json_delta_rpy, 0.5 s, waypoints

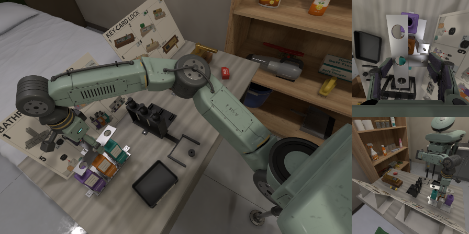R 671 369 967, -1 -1 -100, 90 43 -1, 84. Base. Camera 258 271 1509, 48 -28 -83, -61 -79 -9

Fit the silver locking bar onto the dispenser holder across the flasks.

{"arm": {"position": {"x": 2.2, "y": 24.8, "z": -16.9}, "rotation": {"roll": 0.1, "pitch": -0.7, "yaw": -6.0}, "grip": 0.64}, "base": {"forward": 0.0, "left": 0.3, "turn_left": 0.0}}
